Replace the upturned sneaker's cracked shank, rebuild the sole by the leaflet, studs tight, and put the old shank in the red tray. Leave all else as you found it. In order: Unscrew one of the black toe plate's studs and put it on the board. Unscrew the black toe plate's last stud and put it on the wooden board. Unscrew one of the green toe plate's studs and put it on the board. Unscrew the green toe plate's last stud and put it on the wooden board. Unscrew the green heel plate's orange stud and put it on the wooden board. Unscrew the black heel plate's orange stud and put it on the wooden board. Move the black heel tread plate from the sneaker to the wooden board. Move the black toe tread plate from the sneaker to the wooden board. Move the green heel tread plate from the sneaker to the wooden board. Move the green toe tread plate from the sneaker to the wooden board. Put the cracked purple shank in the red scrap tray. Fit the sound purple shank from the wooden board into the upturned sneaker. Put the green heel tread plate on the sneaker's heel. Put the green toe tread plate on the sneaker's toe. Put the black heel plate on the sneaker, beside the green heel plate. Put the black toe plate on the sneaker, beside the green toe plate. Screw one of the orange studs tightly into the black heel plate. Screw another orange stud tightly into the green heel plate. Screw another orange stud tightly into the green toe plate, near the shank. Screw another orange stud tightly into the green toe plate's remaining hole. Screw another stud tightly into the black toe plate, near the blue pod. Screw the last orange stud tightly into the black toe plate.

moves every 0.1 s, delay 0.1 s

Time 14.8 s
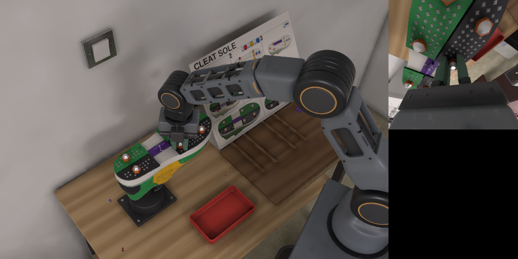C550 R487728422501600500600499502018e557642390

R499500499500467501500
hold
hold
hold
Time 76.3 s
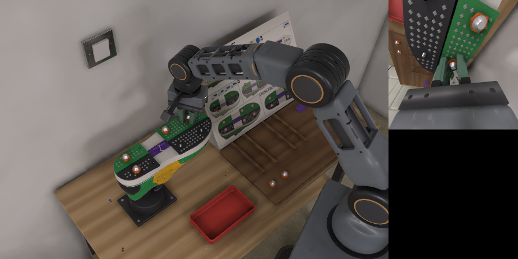C550 R492729446500600500403500523018e557646401

R500499499500447501500
R500499499500446501500
R500499499500446500500
R500499499500446500500
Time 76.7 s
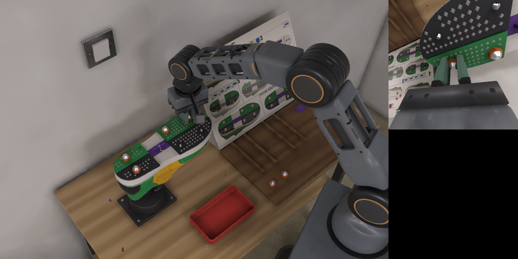C550 R492729446500600500417500444018e557646401

R500499499500446500500
R500499499500446500500
R500499499500446500500
R500499499500446500500
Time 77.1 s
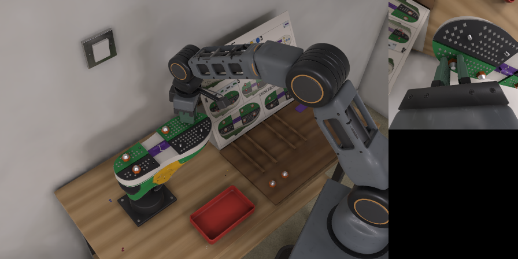C550 R492729446500600500485500401018e557646401

R500499499500446500500
R500499499500446500500
R500499499500447500500
R500499499500447500500
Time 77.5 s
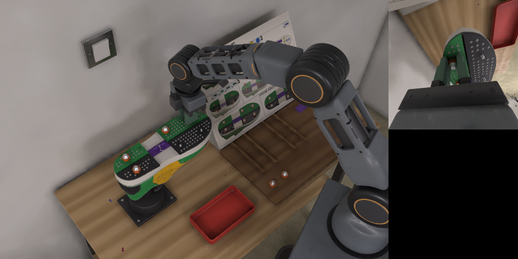C550 R492729446500600500563499423018e557646401

R500499499500446500500
R500499499500446500500
R500499499500446500500
R500499499500450500510
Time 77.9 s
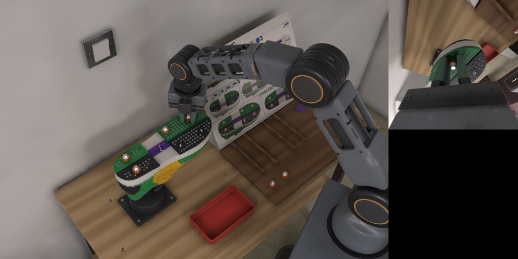C550 R492729446501600500600499494018e556646401

R500499499500469500509
hold
hold
hold
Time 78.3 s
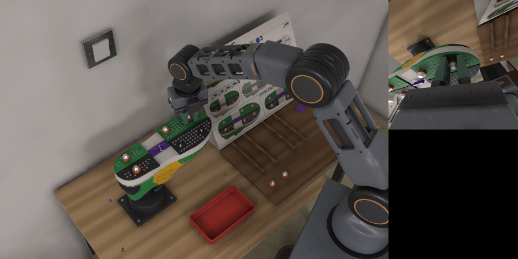C550 R492729446500600500591500541021e557646401

hold
R500500501500504500500
R500500500500524500500
R500500500500546500500
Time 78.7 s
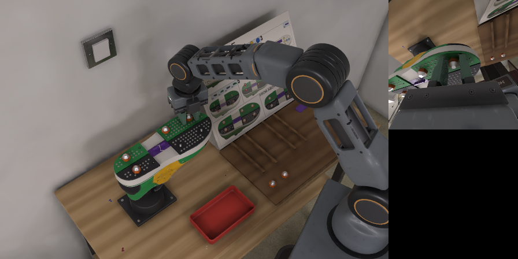C550 R492729446500600500592500539027e557646401

R500500500500555500500
R500500500500556500500
R500500500500557500500
R500500500500557500500
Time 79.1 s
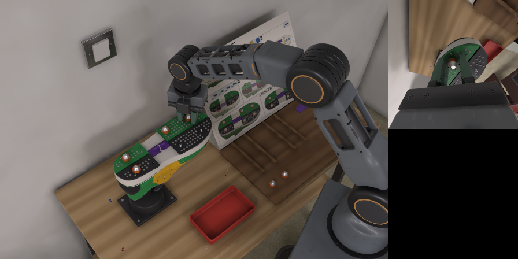C550 R492729446500600500593500463027e557646401

R500500500500557500500
R500500500500556500500
R500500500500556501500
R500500500499557501500
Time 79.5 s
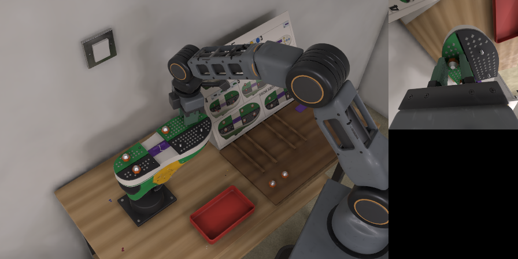C550 R492729446500600500531500405027e557646401

R501499500499557500500
R500500500500556500500
R500500500500556500500
R500500500499557500500
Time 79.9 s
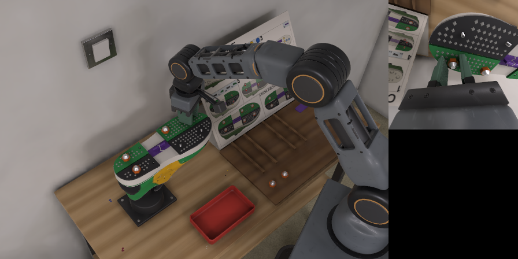C550 R492729446500600500448500415027e557646400

R500500500499557500500
R500500500500556500500
R500500500500556500500
R500500500500556500500
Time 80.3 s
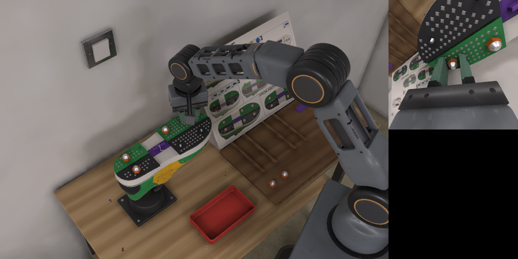C550 R492729446500600500401500486027e557646401

R500500500500557500500
R500500500500557500500
R500500500500557500500
R500500500500556500500
